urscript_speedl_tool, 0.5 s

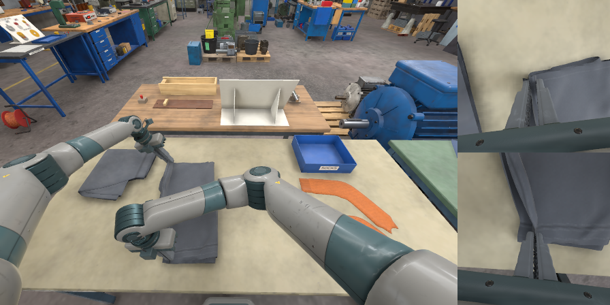R -201 680 185, 11 99 0, 99 -11 0, 3. L -300 669 617, 37 92 11, 93 -36 -4, 11. Base. Head 0 45. Camera 717, 0 71 71, 100 0 0

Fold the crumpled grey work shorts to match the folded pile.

speedl(in_tool([0.000, -0.005, 0.011, -0.03, -0.01, 0.03]), a=5) # right
rq_move(255) # right
speedl(in_tool([-0.003, -0.011, 0.019, -0.08, -0.02, 0.00]), a=5) # left
rq_move(241) # left
set_base([0.000, 0.000, 0.000])
set_head([0.00, 0.00])
